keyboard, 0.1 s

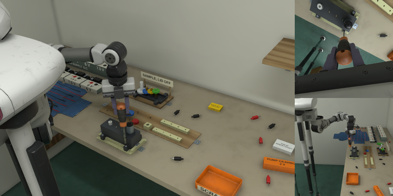R -136 690 987, 0 100 -1, 100 0 9, 31. Camera 892, -3 55 84, 100 6 0

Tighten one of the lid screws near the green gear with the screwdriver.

> a1 e13 x9
